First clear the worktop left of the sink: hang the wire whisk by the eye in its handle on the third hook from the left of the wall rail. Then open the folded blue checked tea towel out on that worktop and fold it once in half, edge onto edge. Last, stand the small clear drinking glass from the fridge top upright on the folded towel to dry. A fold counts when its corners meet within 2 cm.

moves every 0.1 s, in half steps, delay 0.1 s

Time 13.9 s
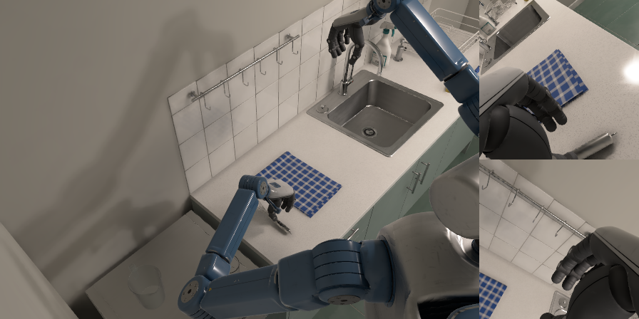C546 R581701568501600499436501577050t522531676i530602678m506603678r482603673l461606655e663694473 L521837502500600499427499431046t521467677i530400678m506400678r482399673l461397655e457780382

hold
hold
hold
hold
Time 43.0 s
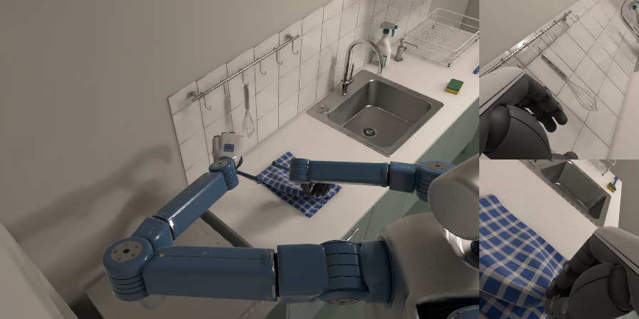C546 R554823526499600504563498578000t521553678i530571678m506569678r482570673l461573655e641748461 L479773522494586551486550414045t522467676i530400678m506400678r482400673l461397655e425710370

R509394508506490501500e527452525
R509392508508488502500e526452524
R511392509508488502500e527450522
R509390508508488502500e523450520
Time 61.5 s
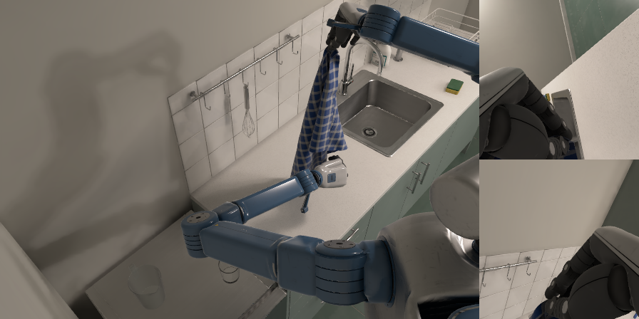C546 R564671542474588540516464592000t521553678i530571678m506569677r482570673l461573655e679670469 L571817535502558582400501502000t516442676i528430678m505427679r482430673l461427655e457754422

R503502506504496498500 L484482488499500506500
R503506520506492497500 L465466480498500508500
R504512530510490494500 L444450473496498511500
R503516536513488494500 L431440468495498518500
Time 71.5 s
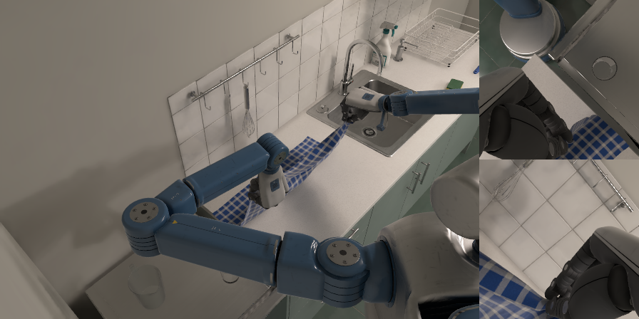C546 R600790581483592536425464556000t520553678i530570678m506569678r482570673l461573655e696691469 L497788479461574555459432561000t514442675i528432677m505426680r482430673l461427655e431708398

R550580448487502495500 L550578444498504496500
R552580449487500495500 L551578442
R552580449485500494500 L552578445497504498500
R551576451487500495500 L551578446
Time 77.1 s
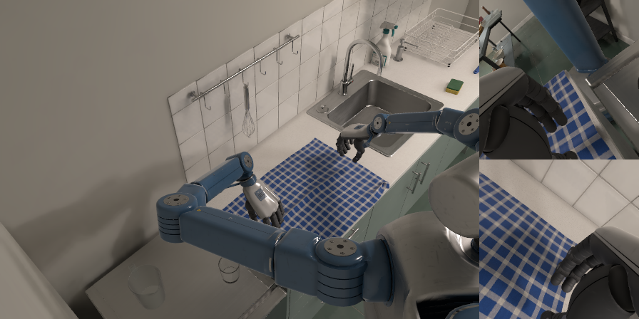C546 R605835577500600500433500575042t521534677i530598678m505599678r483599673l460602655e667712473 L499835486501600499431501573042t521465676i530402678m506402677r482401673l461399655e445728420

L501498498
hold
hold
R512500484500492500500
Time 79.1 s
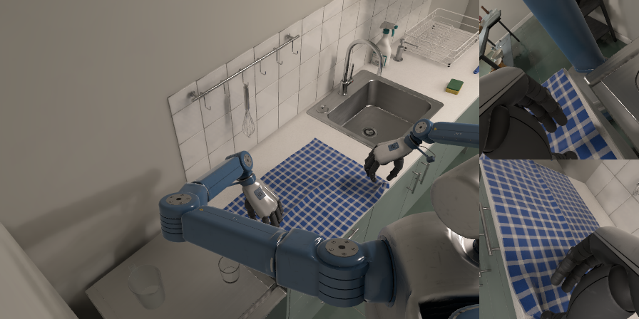C546 R633838544496600500400496503042t521534677i530598678m505599678r483599673l460602655e711725463 L499835486500600500431500573042t521465676i530402678m506401677r482401673l461399655e445728420

hold
R504520498
R504540498501500498500
R502548497
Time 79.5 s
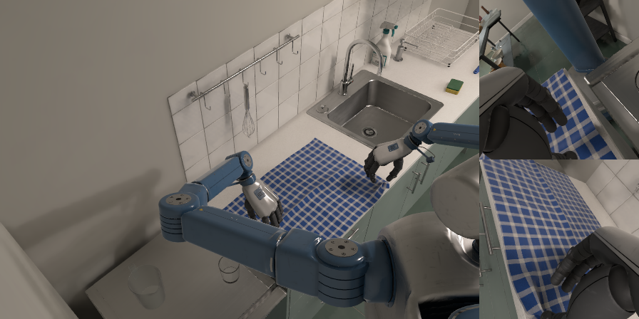C546 R633843544496600499400496503042t521534677i530598678m505599678r483599673l460602655e709728463 L499835486500600500431500573042t521465676i530402678m506401677r482401673l461399655e445728420

R500538500
R499522497
hold
hold
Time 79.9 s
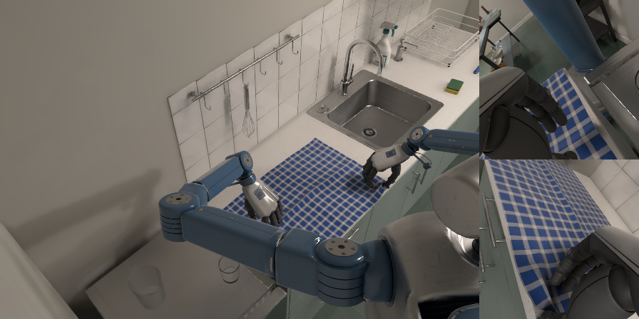C546 R633848545497600500400497503042t521534677i530598678m505599678r483599673l460602655e706732463 L499835486500600500431500573042t521465676i530402678m506401677r482401673l461399655e445728420

hold
hold
hold
hold
hold
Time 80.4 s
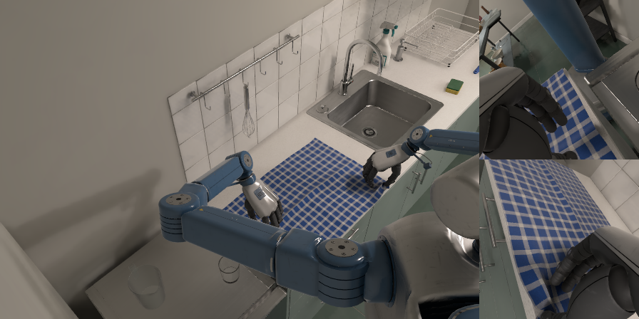C546 R633848544497600500400497503042t521534677i530598678m505599678r483599673l460602655e707732463 L499835486500600500431500573042t521465676i530402678m506401677r482401673l461399655e445728420

hold
R501498498
R501500498
R502502497
R502504497
R502504497
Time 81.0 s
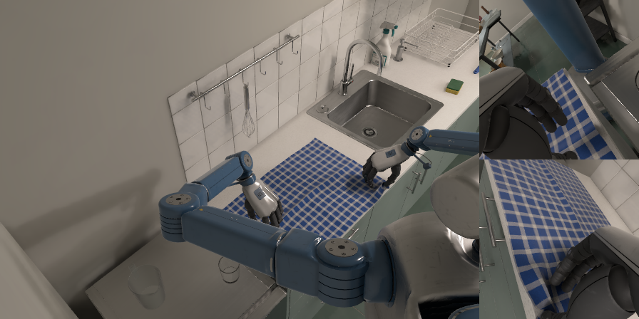C546 R633849545497600500400497503042t521534677i530598678m505599678r483599673l460602655e706733463 L499835486500600500431500573042t521465676i530402678m506401677r482401673l461399655e445728420

R500504496
hold
hold
Rt500499500i500502500m500501500r500502500l500502500
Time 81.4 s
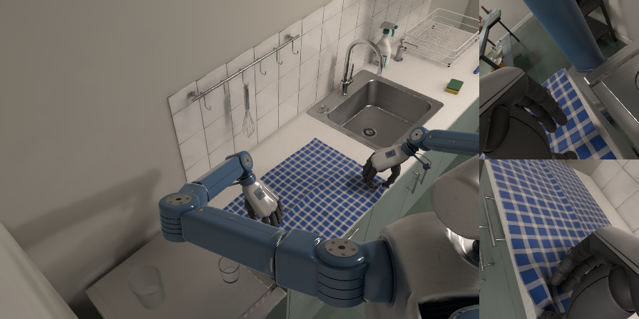C546 R633849545497600500400497503042t522534676i530598678m505599678r483599673l460602655e706733463 L499835486500600500431500573042t521465676i530402678m506401677r482401673l461399655e445728420

R501504498499498502500t500494500i500506500m500505500r500505500l500505500
R500504500t500490500i500509500m500508500r500508500l500509500
R497504501501498503500t499484500i500510500m500511500r500510500l500510500
R499502502t499482500i500510500m500510500r500510500l501510500
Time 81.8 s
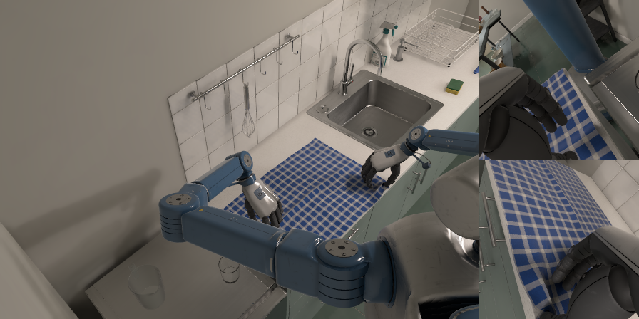C546 R632849545497600500400497501061t522526676i530608678m505609678r482609673l460612655e704734463 L499835486500600500431500573042t521465676i530402678m506401677r482401673l461399655e445728420

R502502501t499483500
R503504502t499488500
R502502501t500492500l500501500
R502502501t500496501
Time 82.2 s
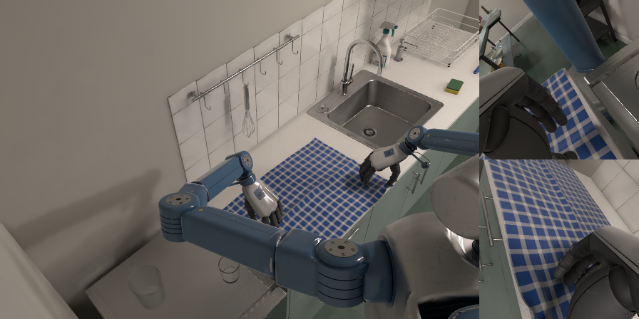C546 R632849546497600500400497501079t521513676i530613678m505613678r482614673l461617655e703734463 L499835486500600500431500573042t521465676i530402678m506401677r482401673l461399655e445728420

R501502503t500499501
Rt500501501
R501504498t499503500
R501504498t499504500
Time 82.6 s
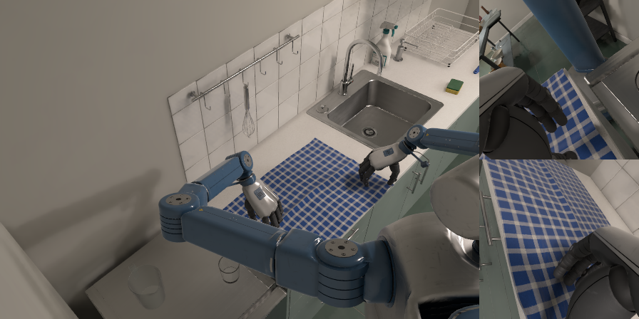C546 R632849547497600500400497502079t522513677i530613678m505613678r482614673l461617655e702734464 L499835486500600500431500573042t521465676i530402678m506401677r482401673l461399655e445728420

Rt499505500
Rt499506500
R502494497500500500500t499503500i500498500m500498500r500498500l500499500
R500480496501500503500t500506500i500495500m500494500r500495500l500496500
R499464497t500507500i500491500m500491500r500492500l500492500
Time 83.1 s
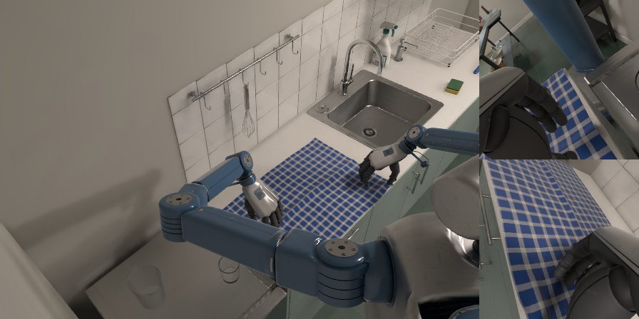C546 R632848547498600500400498502074t521517677i530612678m505612678r482613673l461616655e703733464 L499835486500600500431500573042t521465676i530402678m506401677r482401673l461399655e445729420

R501450498501502503500t500510500i500490500m500489500r500490500l500490500
R496442502499506502500t500511500i500490500m500494500r500490500l500489500
R481454517499516502500t500511500i500495500m500494500r500495500l500496500
R469472531498526499500t500501500i500499500m500498500r500497500l500496500
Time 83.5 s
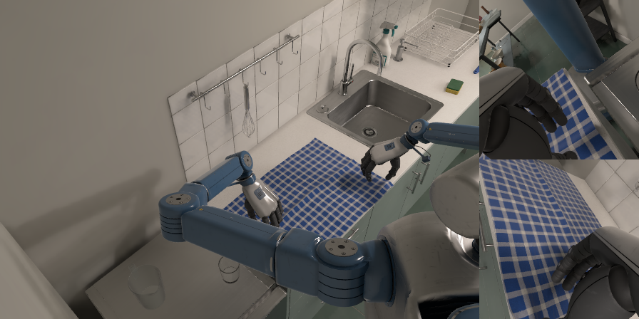C546 R629837549496600500400496508049t521529677i530599678m505601678r483600673l461603655e706726465 L499835486500600500431500573042t521465676i530402678m506401677r482401673l461399655e445728420

R462488538498532499500t501504499i500496499m500496499
R460494542500534500500t500501500i500498500m500499500
R461498540503534499500t500501500i500501500r500499500
R462498538503534499500t500505500i500499500m500499500
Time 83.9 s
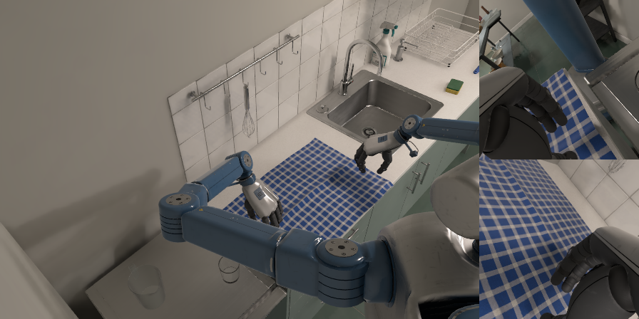C546 R622836557497600499404497529044t522532676i530597678m505598678r483599673l461602655e698723467 L499835486500600500431500573042t521465676i530402678m506401677r482401673l461399655e445728420

R462498538503534499500t500501500i500501500m501500500
R462498538503534499500t500502500i500499500
R461496540503534499500m500501500
R461498540504534498500t500501500e431506509
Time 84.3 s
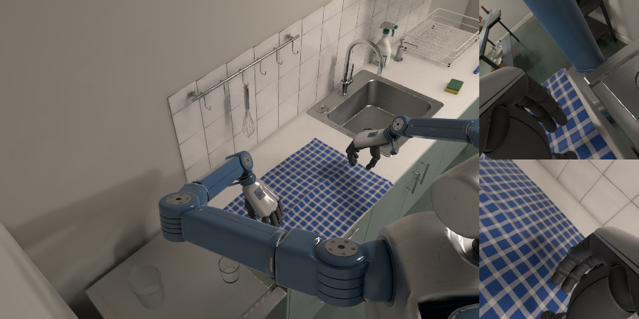C546 R613837568498600499417498555042t522534676i530598678m506598678r483599673l461602655e687721470 L499835486500600500431500573042t521465676i530402678m506401677r482401673l461399655e445728420

R463500537502532497500
R466500531503530499500
R474496526503524499500
R481494517504516498500
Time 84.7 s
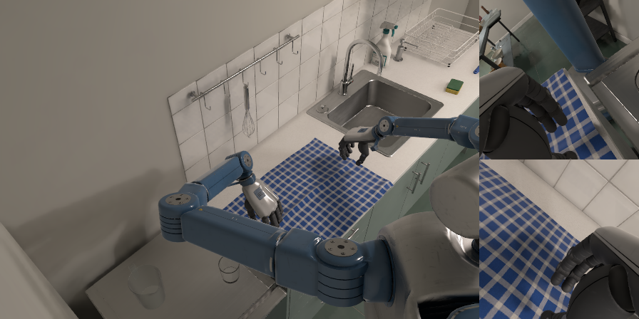C546 R606837575498600499430499571042t522535676i530598678m506598678r483599673l461602655e674720472 L499835486500600500431500573042t521465676i530402678m506401677r482401673l461399655e445728420

R492494507
R500496500503502499500
hold
hold
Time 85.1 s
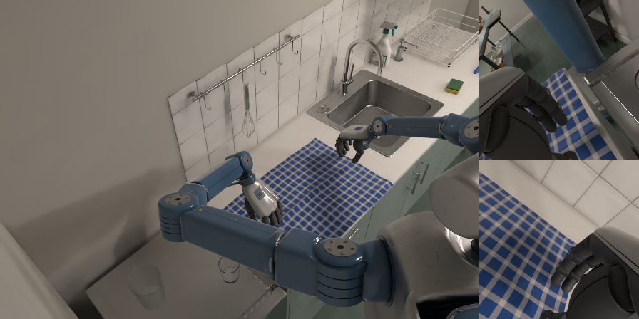C546 R604837577499600500434499575042t522535676i530598678m506598678r483599673l461602655e671719472 L499835486500600500431500573042t521465676i530402678m506401677r482401673l461399655e445728420

hold
hold
R499494493
hold
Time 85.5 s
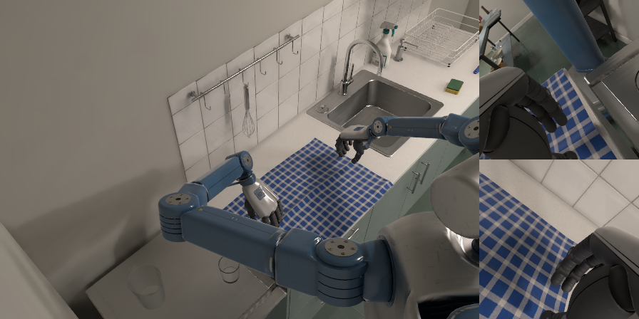C546 R604837577499600500433499575042t522535676i530598678m506598678r483599673l461602655e671719472 L499835486500600500431500573042t521465676i530402678m506401677r482401673l461399655e445728420

hold
hold
hold
R503510499 L502514492
R505522503 L502530485
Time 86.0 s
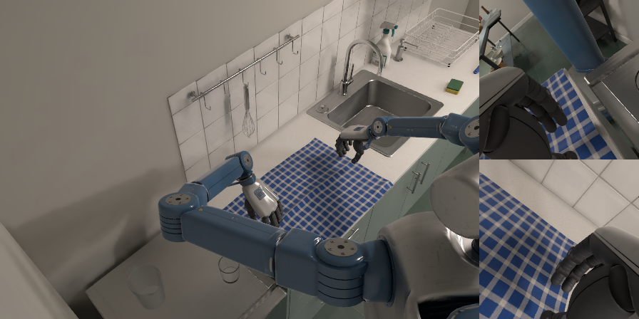C546 R604839577499600500433499575042t522535676i530598678m506598678r483599673l461602655e671720472 L499837485500600500431500573042t521465676i530402678m506401677r482401673l461399655e445729420

R505532503501498498500 L503542483501502498500
R504532505501498498500 L503542486
R503532499 L503536490
R505526496 L501528494
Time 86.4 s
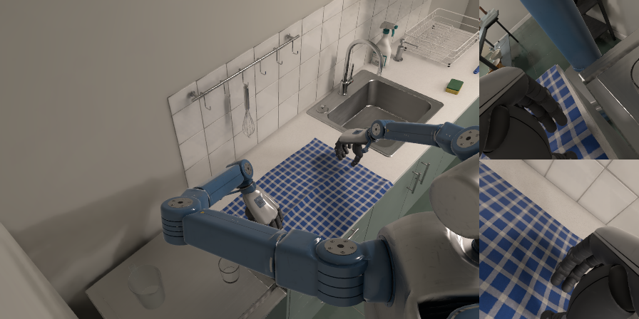C546 R604847579500600500433500574042t522535676i530598678m506598678r483599673l461602655e666731470 L499846483501600500432500573042t521465676i530402678m506401677r482401673l461399655e446733420

R503512495 L504514498
hold
L502496497
hold
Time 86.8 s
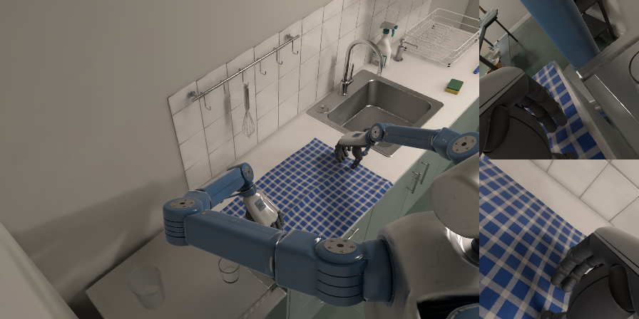C546 R605848579500600500433500574042t522535676i530598678m506598678r483599673l461602655e665733469 L500848483501600500432500573042t521465676i530402678m506401677r482401673l461399655e446734420

hold
hold
R501496494
R501500494 L504500498
R503502495 L502502497
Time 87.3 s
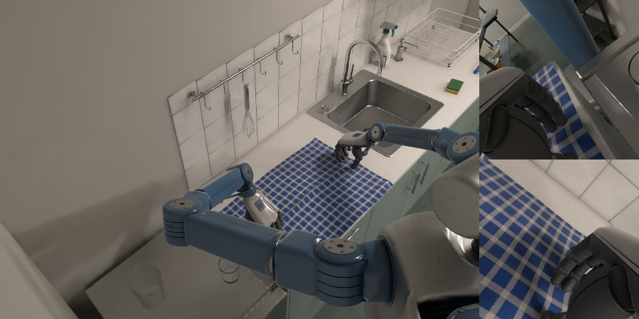C546 R604848579500600500433500574042t522535676i530598678m506598678r483599673l461602655e665734469 L499848483501600500432500573042t521465676i530402678m506401677r482401673l461399655e446734420

R504502493 L501504498
R502500492 L501504498
R502502492
L501500498
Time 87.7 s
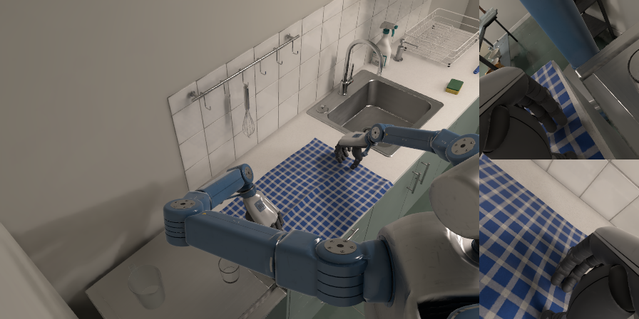C546 R605849579500600500433500574042t522535676i530598678m506598678r483599673l461602655e664735469 L500849483501600500432500573042t521465676i530402678m506401677r482401673l461399655e447735420

L501500498
hold
Rt499499500
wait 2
L503500499
R502502492t499500501 L503502499
hold
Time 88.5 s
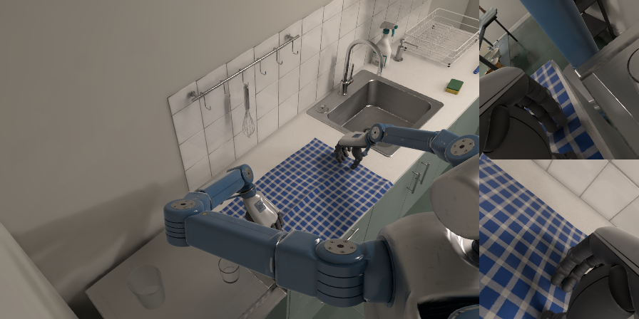C546 R605849579500600500433500574042t522535676i530598678m506598678r483599673l461602655e664735469 L499849483501600500432500573042t521465676i530402678m506401677r482401673l461399655e447735420

hold
hold
hold
Rt499504500i500497500m500496500r500497500l500497500 Lt500497500i500503500m500502500r500504500l500503500
Rt500506500i500496500m500495500r500495500l500495500 Lt500496500i500504500m500504500r500506500l500505500
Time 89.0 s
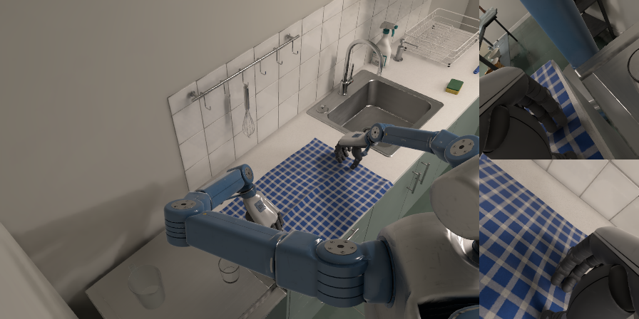C546 R605849579500600500433500574041t522535677i530598678m506598678r483599673l461602655e663736468 L499849483500600500432500573042t521465676i530402678m506402677r482401673l461399655e447735420

Ri500496500m500495500 Lt500496500
Rt500506499i500496500m500495500r500495500l500495500 Lt500496500i500505500m500504500r500506500l500505500
R499502493t500506499i500496500m500495500r500495500l500495500 L501504498t500496500i500505500m500504500r500506500l500505500
Ri500496500m500495500r500495500l500495500 Lt500496500i500505500m500504501r500506500l500505500
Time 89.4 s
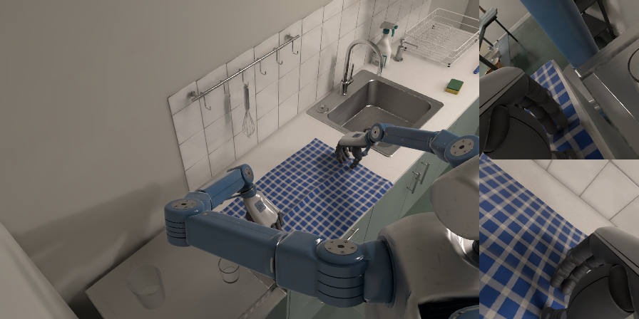C546 R605849579500600500433500574030t522541677i530593678m506592678r483593673l461596655e663736468 L500849483501600500432500573034t521461676i530405678m506406677r482409673l461405655e447735420

Ri500496500m500495500r500495500l500494500 L501502498t500496500i500506500m500504501r500506500l500505500
Rt500503500i500496500m500495500r500495500l500494500 Lt500496500i500507499m500504500r500506500l500505500
R500502491i500496500m500495500r500495500l500494500 Lt500496500i500507500m500506500r500506500l500505500
Rt500503500i500496500m500495500r500495500l500494500 L501504498t500496500i500507500m500506500r500506500l500506500
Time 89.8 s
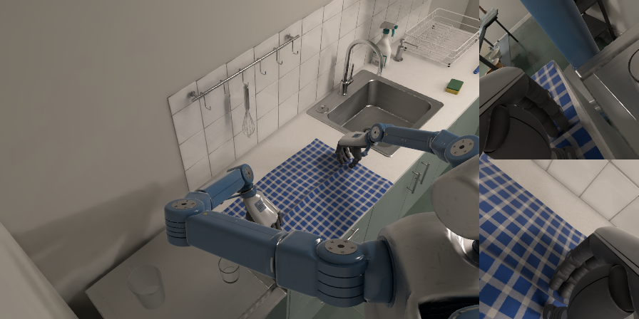C546 R605849579500600500433500574020t521545676i530587678m506586678r483586673l461588655e663736468 L500849483501600500432500573024t521457677i530410678m506411678r482417673l461411655e447735420

Rt500504500i500496500m500495500r500495500l500494500 Lt500496500i500505500m500505500r500506500l500506500
Rt500504500i500496500m500495500r500495500l500494500 L501502498t500495500i500507500m500506500r500506500l500506500
Rt500504500i500496500m500495500r500495500l500494500 Lt500495500i500507499m500506500r500506500l500506500
Rt500504500i500495500m500495500r500495500l500494500 Lt500495500i500507499m500505500r500506500l500506500
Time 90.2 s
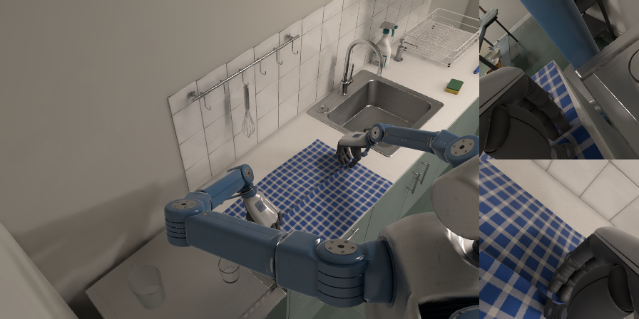C546 R605849579500600500433500574010t521549676i530582678m506579678r483579673l460580655e663736468 L500849483501600500432501573011t521451677i530418679m506420678r482425673l461420655e447735420

Rt500505500i500495500m500495500r500495500l500494500 L501504498t500495500i500507499m500506500r500505499l500506500
Rt500505500i500495500m500495500r500495500l501495500 Lt500495500i500505500m500505500l500506500
Rt500505500i500495500m500495500r500495500 Lt500494500i500505500m500505500
Rt500506500i500495500m500495500r500495500 L502502497t500494500i500505500m500506500
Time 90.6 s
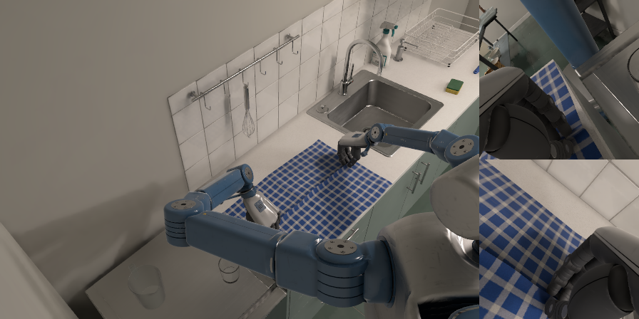C546 R605849579500600500433500574000t521553677i530576678m506573678r483573673l461573655e663736468 L499849483500600501432500573001t521447677i530424678m506426678r482430672l461427655e447735420

Rt500506500i500495500 Lt500493499i500506499
Rt500505499i500494499 Li500503499m500502499
Rt501509497m500497498 Lt501486496i499507498m500504498
Rt501515495i499492497m500495498 Lt502481494i499509497m500505497
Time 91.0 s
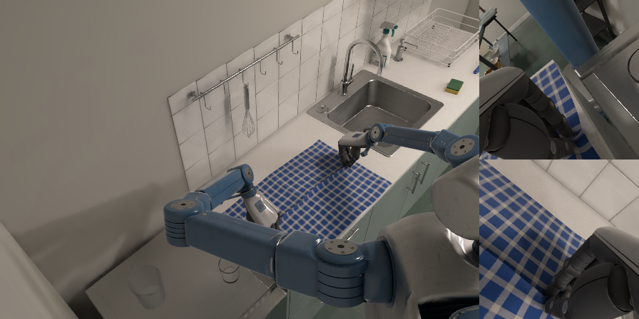C546 R605849579500600500433500574000t521554678i530573679m505571679r483570673l461573655e663735468 L499849483500600501432500573000t521447678i530426679m506428679r482430672l461427655e447735420

Rt502520493i499490496m501495497 Lt502479493i499511496
R502502492t502520494
hold
hold
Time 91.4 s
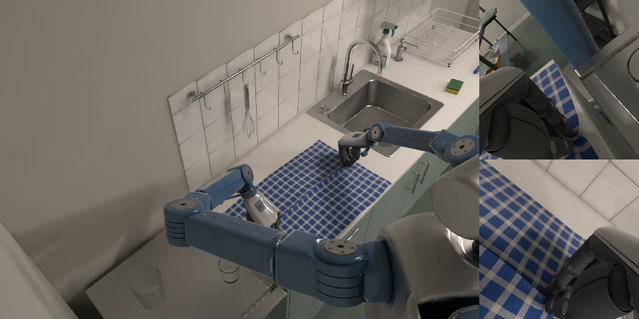C546 R605849579500600500433500574000t521555677i531574679m506571678r483570673l461573655e664735469 L499849483500600501432500573000t521445677i531426679m505429678r482430672l461427655e447735420

hold
hold
R503474490 L507476495
R505444487 L511446493
R511416488 L514418492
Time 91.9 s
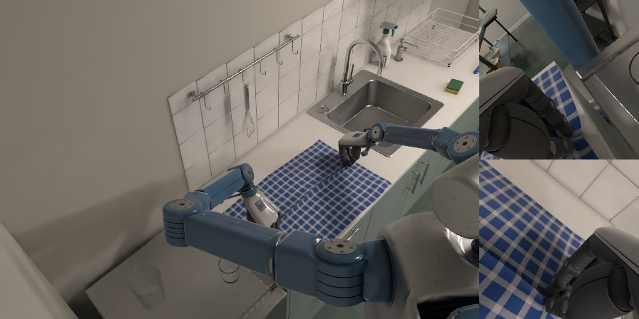C546 R605844578500600500433500574000t521556677i531574679m506571678r483570673l461573655e669728471 L500844483500600501432500573000t520444677i531426679m505429678r482430672l461427655e445733419

R513406482 L517408487497498501500
R517400478 L519406483e489466496
R520402477497502501500 L524408482e491466500
R523406476 L527408476
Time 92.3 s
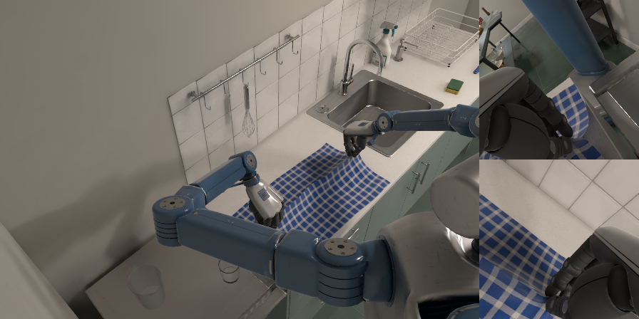C546 R608825574500600501433499575000t521556677i531574679m506571678r483570673l461573655e678704473 L504825480500600500431500573000t520444677i531426679m505429678r482430672l461427655e441725415

R525408473 L530410471
R530408467 L535410467
R535410462 L539414460
R541418457 L545422454
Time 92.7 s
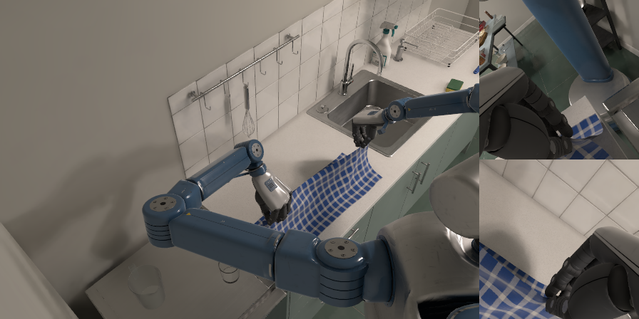C546 R614806568499600501434499575000t521556677i531574679m506571678r483570673l461573655e687682470 L511806473500600500431500573000t520444677i531426679m505429678r482430672l461427655e437719410

R547428451 L550430448e494480494
R552442445 L557444440e497482498
R556454442 L561456438
R560472440e561470473 L563472434
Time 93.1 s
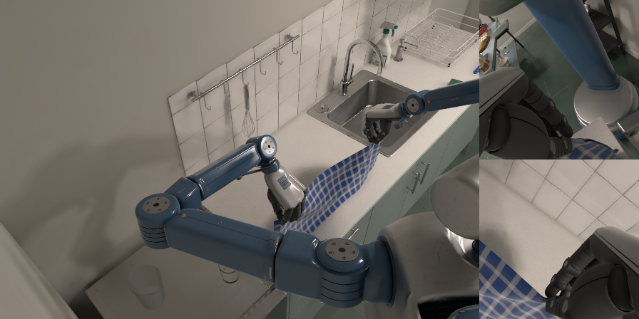C546 R627792555499600501434498575000t521556677i531574679m506571678r483570673l461573655e697664463 L524792459499600500431499573000t520444677i531426679m505429678r482430672l461427655e435715407

R557482440e569488475 L563484434
R551492451496498500500e562504480 L554494446
R539496464e549514487 L540498458
R521500480 L522500478
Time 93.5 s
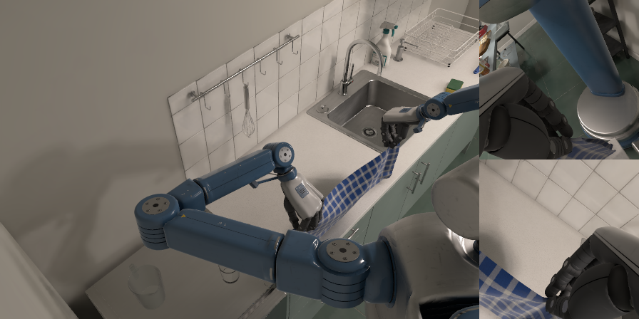C546 R636791546499600500433499574000t521556677i531574679m506571678r483569673l461573655e709660458 L534791449499600500432500573000t520444677i531426679m505429678r482430672l461427655e435715406

R504498493498498499500 L508500491
hold
R501498498
hold
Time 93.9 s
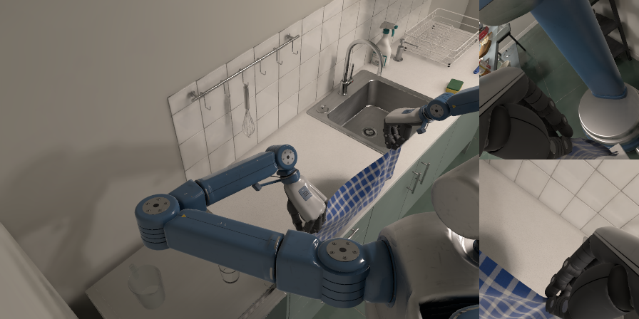C546 R636791546500600499433500574000t521556677i531574679m506571678r483570673l461573655e710660457 L534791448500600499431501573000t520444677i531426679m505429678r482430672l461427655e435715406

hold
hold
hold
hold
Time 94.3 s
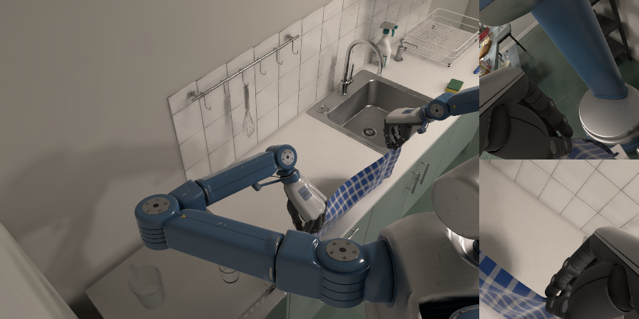C546 R636791546499600499433500574000t521556677i531574679m506571678r483569673l461573655e711660457 L535791448500600499431501573000t520444677i531426679m505429678r482430672l461427655e435715406

L501498498
hold
hold
hold
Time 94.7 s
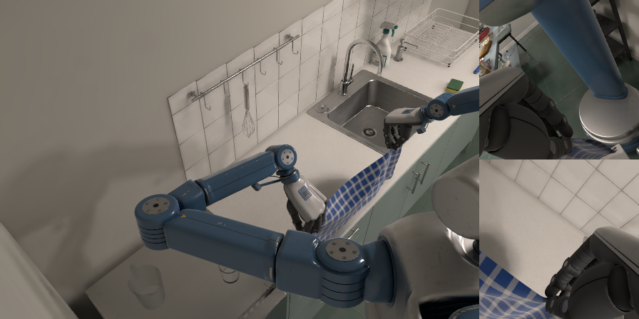C546 R636791546499600499433500574000t521556677i531574679m506571678r483569673l461573655e710660457 L534791448500600499431501573000t520444677i531426679m505429678r482430672l461427655e435715406

hold
hold
hold
hold
